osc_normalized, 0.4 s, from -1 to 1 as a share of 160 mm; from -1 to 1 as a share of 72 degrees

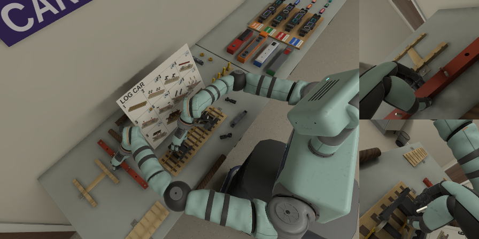R 499 120 932, 0 0 -100, 21 98 0, 15, tips 13 25 104, 20 53 105, 7 52 105. L 712 291 863, 12 -3 -99, -21 -98 0, 19, tips 12 -24 104, 20 -55 105, 5 -55 105. Base. Camera 321 376 1711, 27 -42 -87, -88 -48 -4

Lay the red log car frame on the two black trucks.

[-0.007, 0.011, -0.062, 0.012, -0.004, 0.040, 1.00, 0.000, 0.000, 0.000, 0.000, 0.000, 0.000, 0.000, 0.000, 0.000, 0.000, 0.000, 0.000, 0.000, 0.000, 0.000, 0.91, 0.000, 0.000, 0.000, 0.000, 0.000, 0.000, 0.000, 0.000, 0.000, 0.000, 0.000, 0.000]
